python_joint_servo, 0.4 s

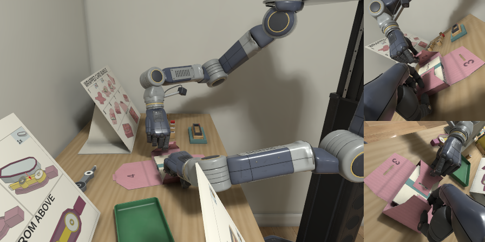R joints 46 51 -73 69 71 -81 -72, 497 -220 50, -1 -21 -98, 5 98 -21, 0, tips 18 37 105, 19 51 108, 6 44 64, -10 41 57, -22 40 52. L joints -10 25 -6 55 69 -67 -91, 483 -80 15, 4 -45 -89, -9 89 -45, 5, tips 17 -33 104, 18 -61 105, 7 -44 66, -10 -40 60, -22 -40 54. Torso joints 643. Base. Camera 702 508 430, -33 -88 -35, -94 35 2
right.servo_j([0.810, 0.883, -1.273, 1.208, 1.237, -1.413, -1.261])
right.gripper.move(0.000)
right.move_thumb(0.018, 0.037, 0.105)
right.move_index(0.019, 0.051, 0.108)
right.move_middle(0.006, 0.044, 0.064)
right.move_ring(-0.010, 0.041, 0.057)
right.move_little(-0.022, 0.040, 0.052)
left.servo_j([-0.174, 0.438, -0.101, 0.953, 1.196, -1.173, -1.586])
left.gripper.move(0.005)
left.move_thumb(0.017, -0.033, 0.104)
left.move_index(0.018, -0.061, 0.105)
left.move_middle(0.007, -0.044, 0.066)
left.move_ring(-0.010, -0.040, 0.060)
left.move_little(-0.022, -0.040, 0.054)
torso.move(0.643)
base.move(0.000, 0.000, 0.000)

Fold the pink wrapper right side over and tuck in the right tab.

right.servo_j([0.764, 0.892, -1.303, 1.215, 1.176, -1.404, -1.194])
right.move_thumb(0.018, 0.037, 0.106)
right.move_middle(0.006, 0.043, 0.063)
right.move_ring(-0.010, 0.042, 0.057)
right.move_little(-0.021, 0.040, 0.052)
left.servo_j([-0.177, 0.437, -0.103, 0.948, 1.194, -1.168, -1.588])
left.move_index(0.017, -0.062, 0.106)
left.move_middle(0.007, -0.044, 0.067)
